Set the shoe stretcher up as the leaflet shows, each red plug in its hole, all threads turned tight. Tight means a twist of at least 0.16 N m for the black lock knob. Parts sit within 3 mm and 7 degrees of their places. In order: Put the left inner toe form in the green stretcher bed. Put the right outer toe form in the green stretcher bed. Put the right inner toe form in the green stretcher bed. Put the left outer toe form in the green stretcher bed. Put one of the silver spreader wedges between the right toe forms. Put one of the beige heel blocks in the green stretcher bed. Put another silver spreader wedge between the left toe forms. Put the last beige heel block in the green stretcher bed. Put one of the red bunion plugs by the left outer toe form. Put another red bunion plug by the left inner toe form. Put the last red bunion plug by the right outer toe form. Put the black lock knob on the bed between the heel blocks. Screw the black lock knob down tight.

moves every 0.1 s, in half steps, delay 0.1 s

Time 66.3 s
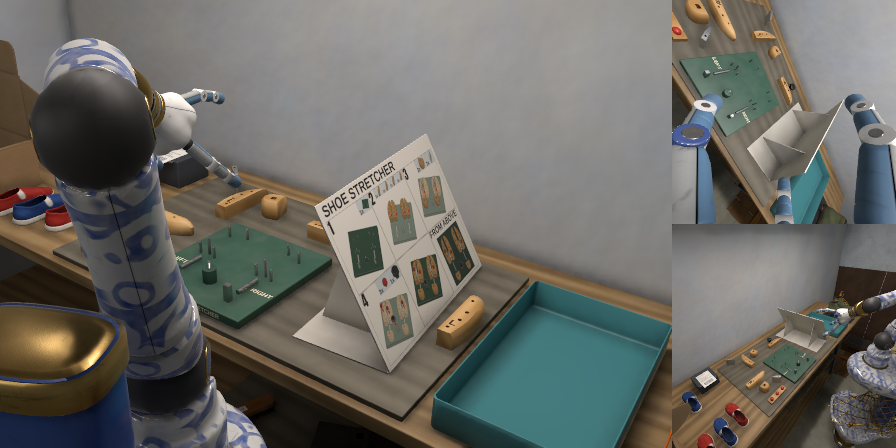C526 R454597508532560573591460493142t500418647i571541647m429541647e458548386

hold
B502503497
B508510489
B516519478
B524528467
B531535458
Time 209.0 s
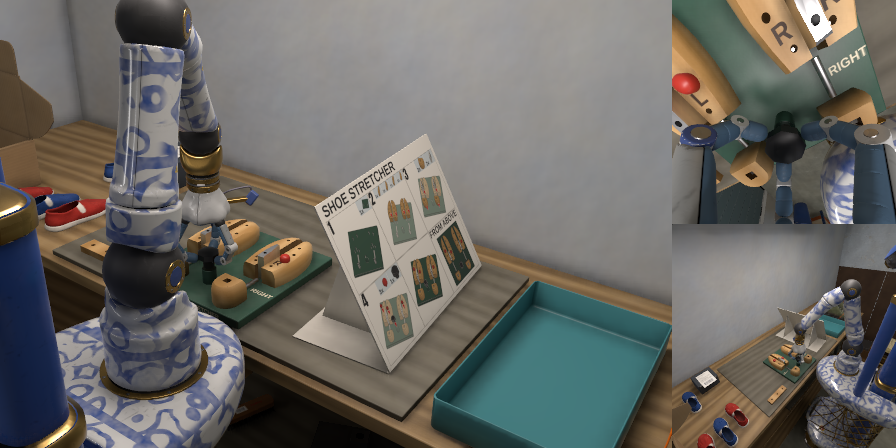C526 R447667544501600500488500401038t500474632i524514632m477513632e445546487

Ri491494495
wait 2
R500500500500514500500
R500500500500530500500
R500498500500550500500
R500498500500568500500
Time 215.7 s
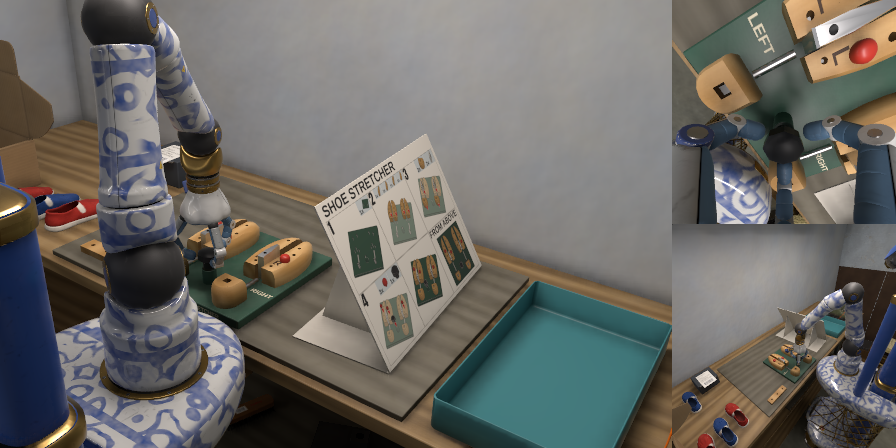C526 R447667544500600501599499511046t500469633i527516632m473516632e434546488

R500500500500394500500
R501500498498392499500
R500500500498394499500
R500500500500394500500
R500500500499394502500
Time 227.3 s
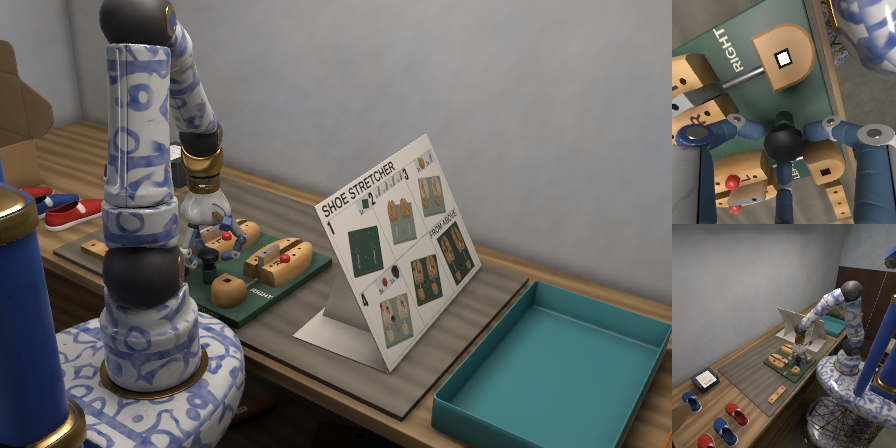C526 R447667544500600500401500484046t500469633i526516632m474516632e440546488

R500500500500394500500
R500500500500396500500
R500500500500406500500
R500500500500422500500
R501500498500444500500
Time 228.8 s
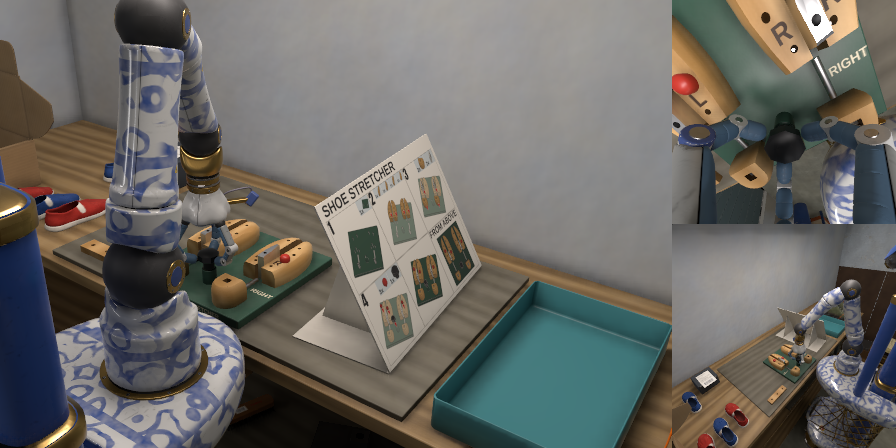C526 R447667544501600500488500401041t500472633i524514633m475514632e445546488

Rm499500500
Rt500500499i498499499m501499499
Rt500502498i493496497m505497497
Rt500503497i491495496m508495496
Rt500504498m507496497
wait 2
R500500500500514500500t500504498
R500500500500530500500
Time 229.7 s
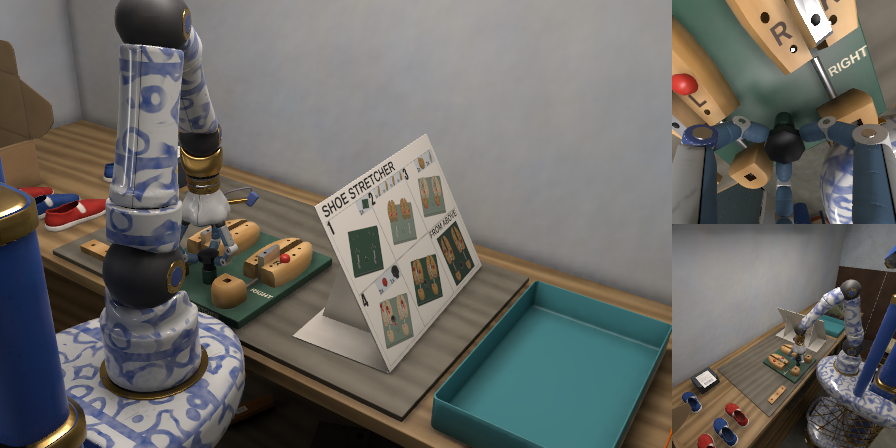C526 R447667544501600500486500401037t500474632i523513632m477513632e445546488

R500498500500548500500m507496496
R500498500500566500500i492497496
R500500500500584500500
R500500500500598500500t500505498i491496496m508496496
R500498500500604500500i490496496m509495496
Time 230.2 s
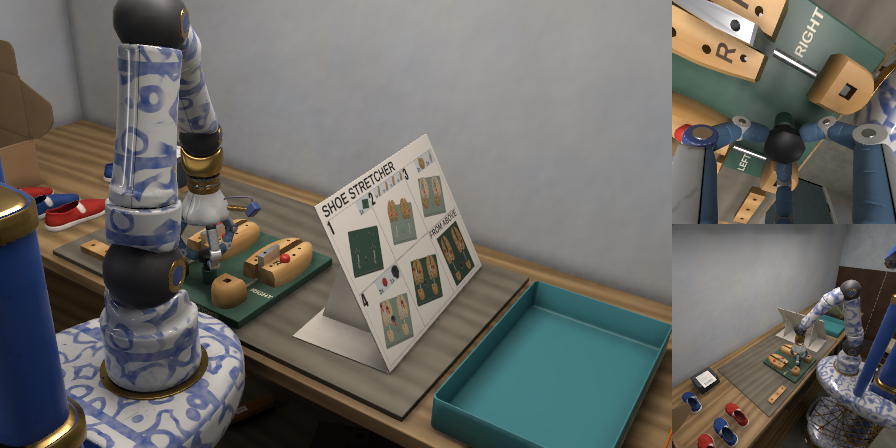C526 R447668544500600500433500426037t500474632i523513632m477513632e445546488

R500498500500604500500
R500500500500606500500
R499500502500604500500t500506497
R499500502500606500500
R500500500500606500500
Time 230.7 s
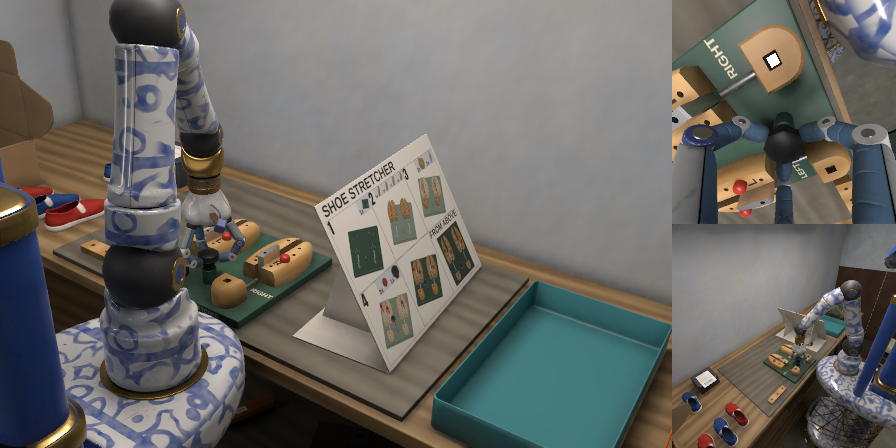C526 R447668544500600500401500514037t500474632i523513632m478513632e443546488

R500500500500606500500
R499500502500604500500
R499498502500606500500
R499498502500604500500
R500500500500604500500
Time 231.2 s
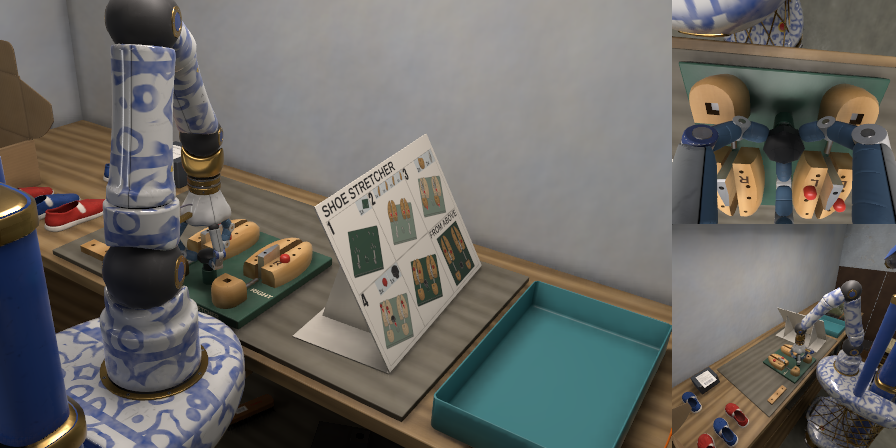C526 R447668544500600500457499590037t500474632i523513632m477513632e442546488

R499500502500606500500
R499500502500606500500
R500500500500606500500
R500500500500606500500
R499500502500606500500
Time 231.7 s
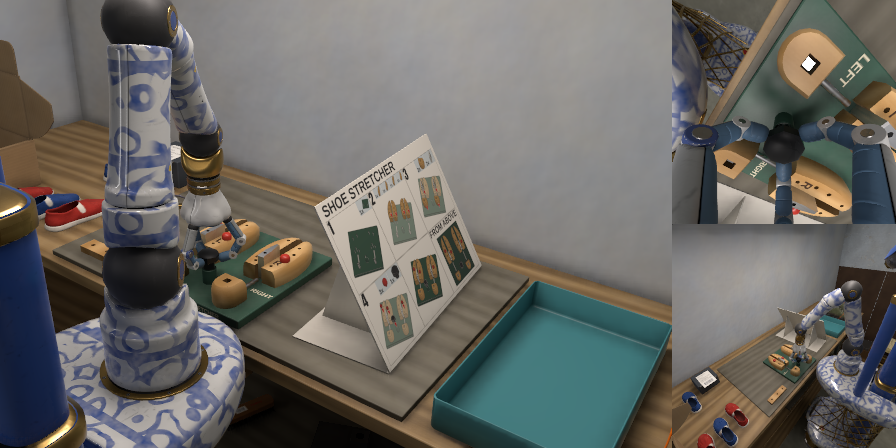C526 R447668544500600501552499586037t500474632i523513632m477513632e441546488

R499498502500606500500
R500498500500604500500
R500500500500604500500
R500500500500606500500
R500500500500608500500
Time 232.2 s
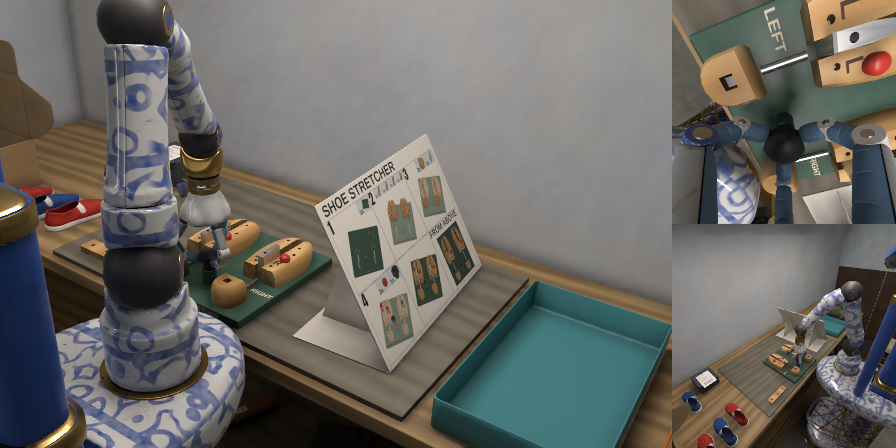C526 R447668544500600501600500504037t500474632i523513632m477513632e439546488

R500500500500606500500
R500500500500606500500
R500498500501604498500
R500498500501606498500
R500500500500604500500
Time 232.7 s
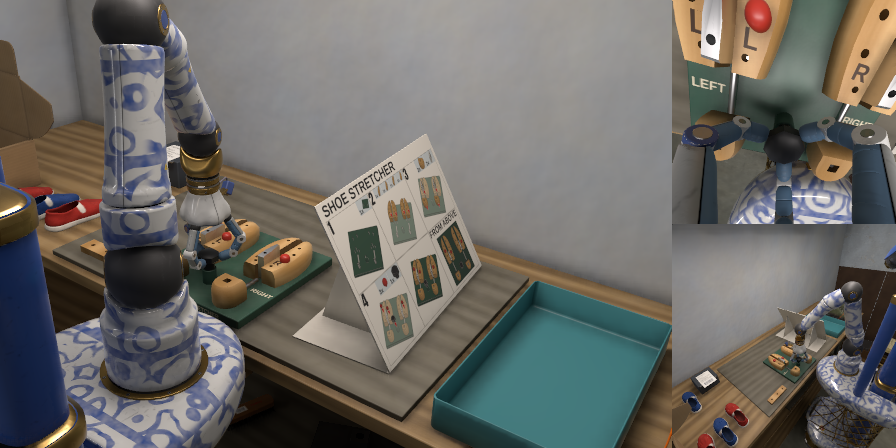C526 R447668544501600500559500419037t500474632i523513632m477513632e438546488

R500500500500592500500
R500500500500578500500
R500500500500560500500t500505498i489499495m508493495e483502503
R500500500500546500500e460504505
R500498500500534500500m506490495e451506506
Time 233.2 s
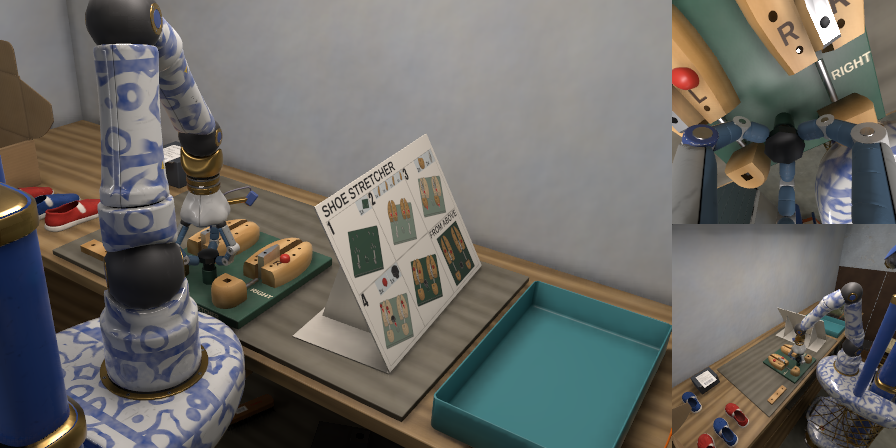C526 R447668544500600500490500400037t500474632i524511632m479517632e435546489

R499498502501526498500e455506506
R501498503501516498500
Ri488501495m505489495
hold
Ri488502495m505488495
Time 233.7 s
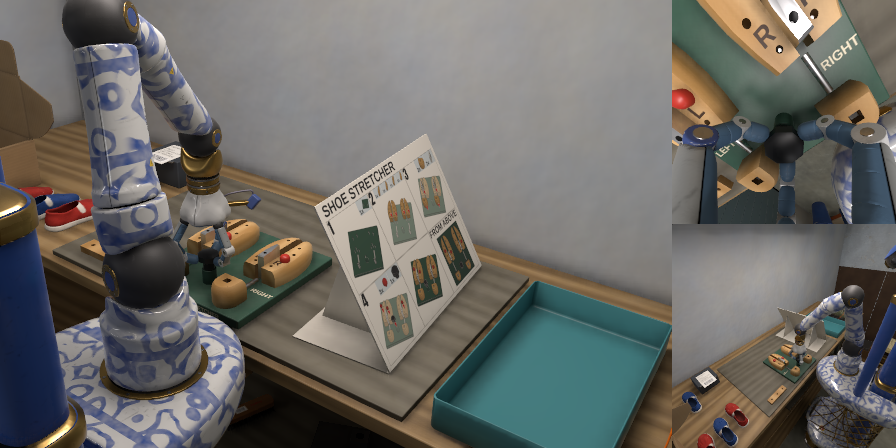C526 R447668544501600500474500403037t500474632i524511632m479517632e427547490

hold
hold
hold
Rm505488495
hold
hold
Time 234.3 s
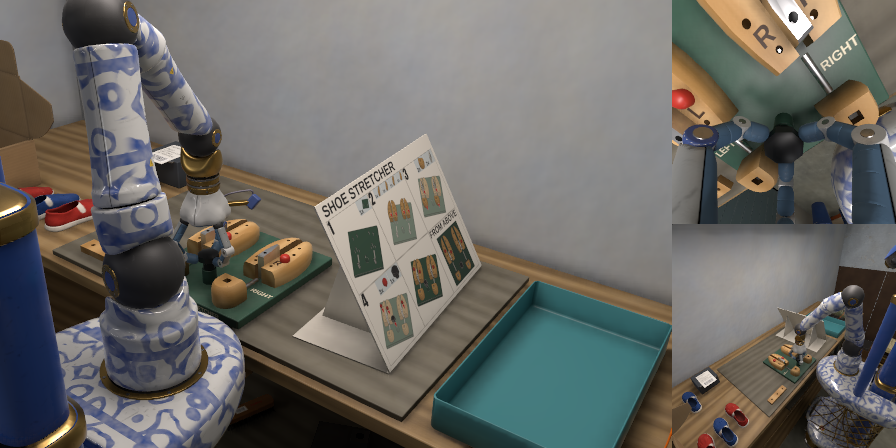C526 R447668544501600500474500403037t500474632i522513632m478515632e427547490

Rt500503498i494499497m504494497
Rt500501500i500498500m501500500e491502500
Rt500499500i502499500m500501500
Rt500498500i502499500m499501500
Rt500498500i502500500m498501500
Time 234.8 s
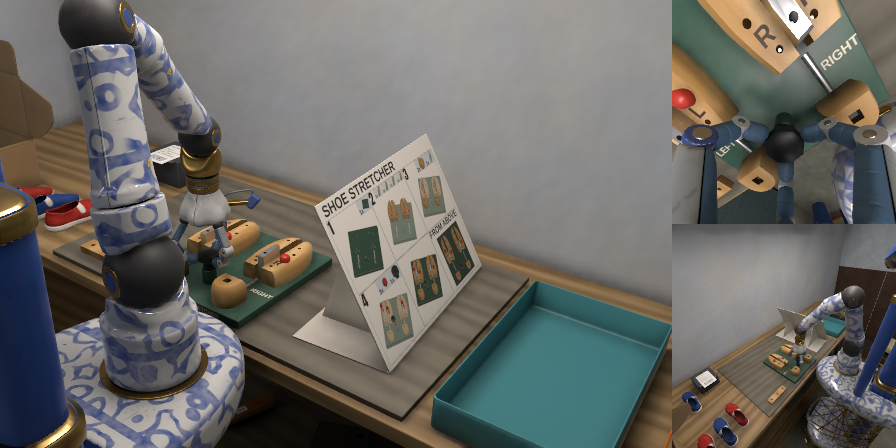C526 R447668544501600500474500403039t500473633i524515632m477516633e426548490

Rt500497500i502500500m498501500
R500500500t500495502i507503504m493503504
Rt500491507i509505508m491503507
Rt500493506i507504506m493502506
hold
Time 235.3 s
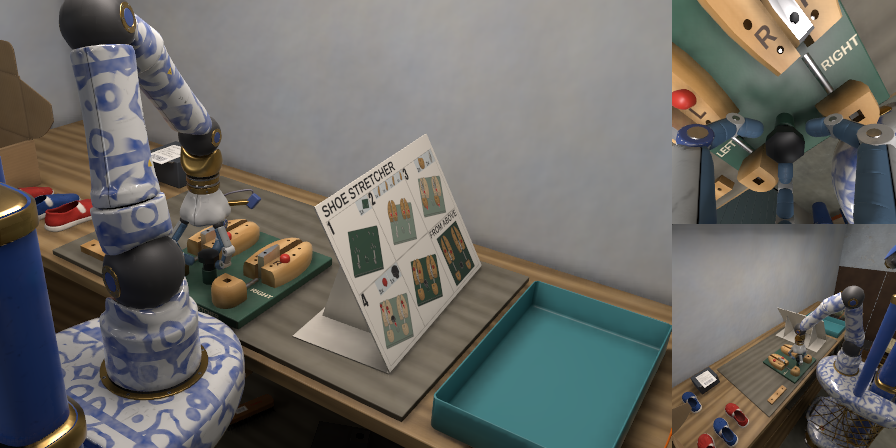C526 R447668544501600500474500403056t500465637i532518638m469519638e426548490

Rt500498502
Rt500498501
Rt500499500m500499500
Rt500500499
R500498500
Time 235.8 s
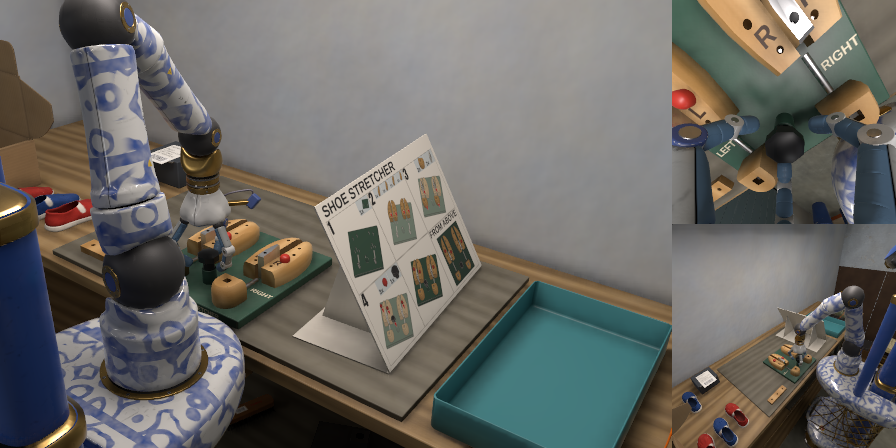C526 R447668544501600500474500403060t500462640i533519639m467519639e426548490

R500494500e495500497
R500488500e495498491
R500474500e498496481
R504456502502498501500e497492468
R506438507504494500500e498490457
